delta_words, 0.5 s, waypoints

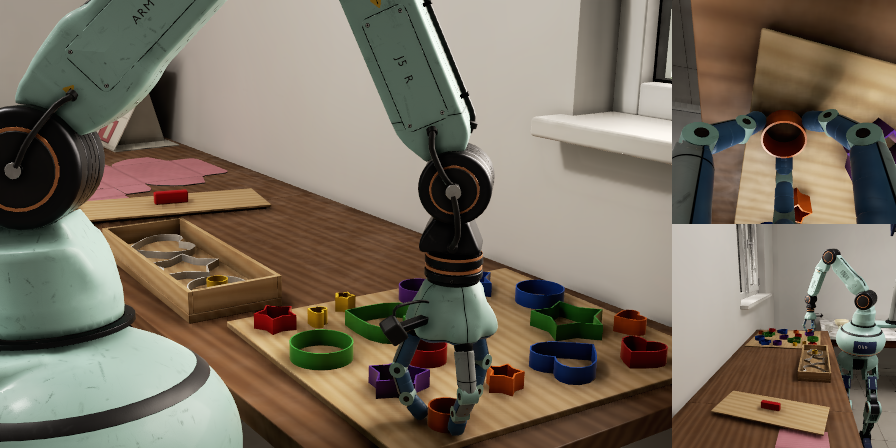R 121 459 929, -1 100 0, -23 0 97, 40, tips 0 -28 147, 24 14 147, -25 14 147. Base. Camera 1325, 0 26 97, 100 0 0

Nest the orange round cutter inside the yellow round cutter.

R left 5 up 31 away 6 close 18t500507497i491495496m508495497 B500500500
